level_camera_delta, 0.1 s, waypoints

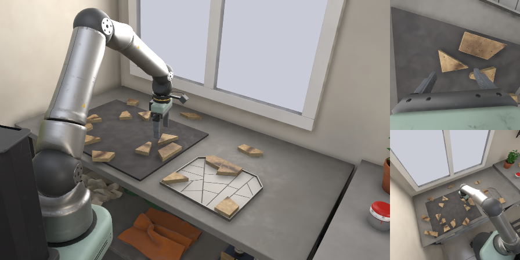R -90 623 1183, 0 100 0, -26 0 -97, 91. Base. Camera 685, 3 46 89, 100 -6 0

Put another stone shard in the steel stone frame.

R500502500500501500500 B500500500
